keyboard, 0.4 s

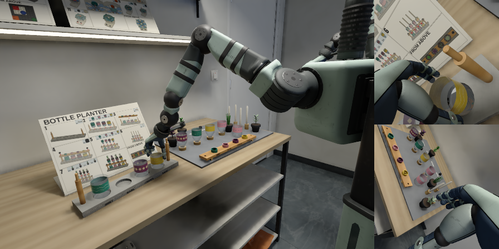R 613 85 988, 0 100 1, -91 -1 41, 81, tips 13 -10 103, 18 89 104, 3 90 105, -11 90 102. L -149 346 752, 0 100 -3, 84 -2 -54, 70, tips 13 2 104, 20 -81 105, 5 -80 105, -8 -34 53. Base. Camera 1218, -2 28 96, 100 5 0

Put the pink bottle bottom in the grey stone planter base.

L> r9 z2 thumb 0 2 0 index 0 -1 0 middle 0 -1 0 ring 0 0 1
